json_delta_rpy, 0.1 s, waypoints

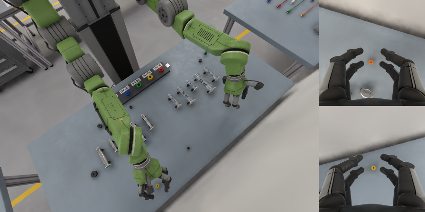R 788 -258 71, 62 -16 -77, -25 -97 0, 40, tips 18 -28 146, 18 28 146, -18 28 147, -18 -29 147. L 731 232 68, 41 11 -91, 26 -97 0, 40, tips 18 28 146, 18 -28 147, -18 -28 147, -18 28 147. Base. Camera 752 -165 675, -33 18 -93, 62 78 -7

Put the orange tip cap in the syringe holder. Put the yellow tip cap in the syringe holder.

{"right": {"position": {"x": 7.5, "y": -6.5, "z": 1.3}, "rotation": {"roll": -0.2, "pitch": -0.4, "yaw": -0.2}, "thumb": {"thumb_x": 0.0, "thumb_y": -0.3, "thumb_z": 0.0}, "index": {"index_x": 0.0, "index_y": 0.5, "index_z": 0.0}, "middle": {"middle_x": 0.0, "middle_y": 0.4, "middle_z": 0.5}, "ring": {"ring_x": 0.0, "ring_y": 0.1, "ring_z": 0.1}}, "left": {"position": {"x": -1.0, "y": 0.9, "z": 0.6}, "rotation": {"roll": -0.1, "pitch": -0.3, "yaw": -0.7}, "grip": 0.31, "thumb": {"thumb_x": 0.0, "thumb_y": -0.4, "thumb_z": 0.0}, "index": {"index_x": 0.0, "index_y": -0.5, "index_z": -0.1}, "middle": {"middle_x": 0.0, "middle_y": -0.3, "middle_z": 0.1}, "ring": {"ring_x": 0.0, "ring_y": -0.1, "ring_z": 0.1}}, "base": {"forward": -0.3, "left": 0.0, "turn_left": 0.0}}
